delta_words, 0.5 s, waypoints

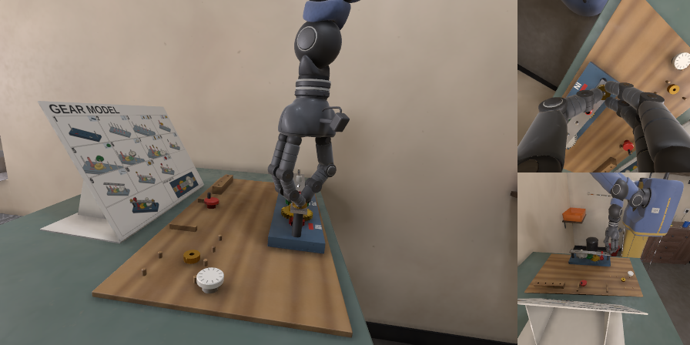R 90 150 464, -1 100 1, -91 0 -42, 3, tips 0 -14 173, 15 11 177, -15 13 177. Base. Camera 272, 1 24 97, 100 -6 0

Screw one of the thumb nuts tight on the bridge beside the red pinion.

R down 1 near 1 tipaway 0 open 30t500483504i500515502m500514502 B500500500
